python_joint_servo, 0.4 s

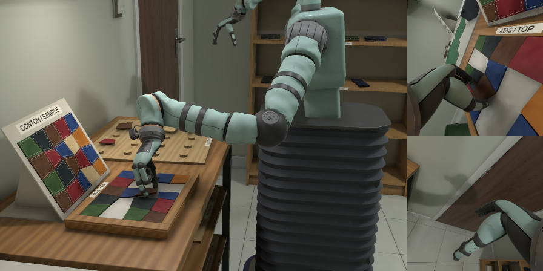R joints 31 141 -25 140 102 -51 91, 360 -376 275, 0 0 -100, 91 -42 0, 81, tips 13 -10 103, 18 89 104, 3 90 105. L joints 17 52 1 91 62 -138 122, 396 579 36, -28 9 -96, -17 -98 -5, 22, tips 13 -16 105, 13 -62 106, 5 -38 54. Torso joints 251. Base. Camera 88 1537 486, 18 -94 -30, -98 -18 0
right.servo_j([0.543, 2.469, -0.435, 2.436, 1.775, -0.891, 1.581])
right.gripper.move(0.081)
right.move_thumb(0.013, -0.010, 0.103)
right.move_index(0.018, 0.089, 0.104)
right.move_middle(0.003, 0.090, 0.105)
left.servo_j([0.292, 0.913, 0.009, 1.590, 1.080, -2.413, 2.124])
left.gripper.move(0.022)
left.move_thumb(0.013, -0.016, 0.105)
left.move_index(0.013, -0.062, 0.106)
left.move_middle(0.005, -0.038, 0.054)
torso.move(0.251)
base.move(0.000, 0.000, 0.000)

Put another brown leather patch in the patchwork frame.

right.servo_j([0.540, 2.467, -0.432, 2.435, 1.775, -0.892, 1.582])
left.servo_j([0.305, 0.917, 0.000, 1.568, 1.070, -2.392, 2.109])
left.gripper.move(0.006)
left.move_thumb(0.013, -0.022, 0.104)
left.move_index(0.014, -0.056, 0.105)
